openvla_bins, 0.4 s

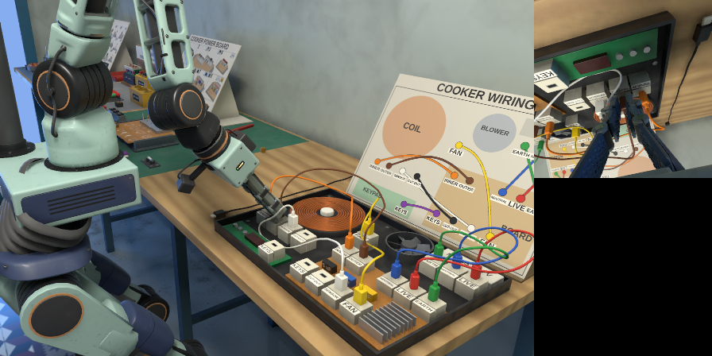R 11 53 913, 54 58 62, -56 -31 77, 11. Base. Camera 1257, 0 -93 -38

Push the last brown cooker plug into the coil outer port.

128 127 127 128 128 128 0 128 128 128
